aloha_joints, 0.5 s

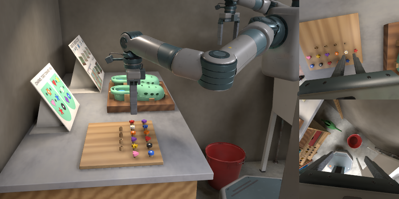R joints 99 33 -78 115 -76 102 -96, 507 -124 248, 0 0 -100, 0 -100 0, 128. L joints 112 115 -103 108 -96 99 -127, 266 711 93, 0 -1 -100, 86 -52 1, 30. Torso joints 651. Base. Camera -581 1276 501, 75 -57 -34, -60 -80 0
[1.954, 1.999, -1.804, 1.879, -1.679, 1.723, -2.225, 0.23, 1.728, 0.584, -1.366, 2.013, -1.322, 1.774, -1.673, 1.00, 0.651, 0.000, 0.000, 0.000]

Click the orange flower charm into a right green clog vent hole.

[1.937, 2.100, -1.836, 1.808, -1.735, 1.667, -2.382, 0.23, 1.727, 0.584, -1.367, 2.012, -1.324, 1.774, -1.674, 1.00, 0.652, 0.000, 0.000, 0.000]
